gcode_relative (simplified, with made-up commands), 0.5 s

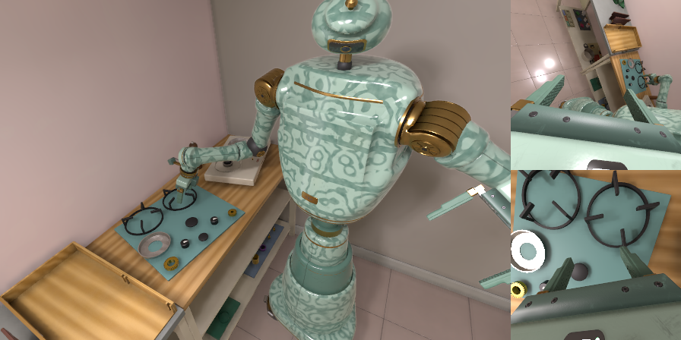R 317 -515 118, 17 -30 -94, -86 -51 0, 85. L 260 369 463, 53 -52 -67, -31 -85 41, 110. Base. Camera 686 335 842, -56 -59 -58, -70 71 -6

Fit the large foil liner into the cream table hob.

T1 G91 G1 X108.6 Y42.4 Z0.1 A0.0 B-0.4 C16.4 S85.0
